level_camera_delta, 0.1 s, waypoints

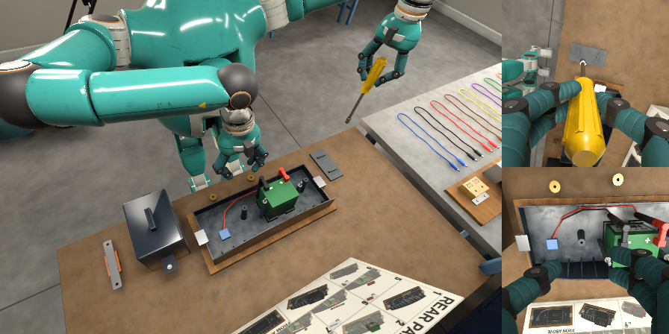R 7 497 324, 6 100 -2, 87 -5 49, 45, tips 0 -32 145, 12 30 146, -12 30 146. L 331 378 534, 0 100 0, 61 0 -79, 13, tips 0 16 145, 12 -12 145, -12 -16 146. Base. Camera 742, 5 83 55, 100 -6 0

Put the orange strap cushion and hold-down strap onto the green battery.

R444486475501499500501t500500500i500501500m500500500 L499499500500499500487t500481491i500511495m500520491 B500500500
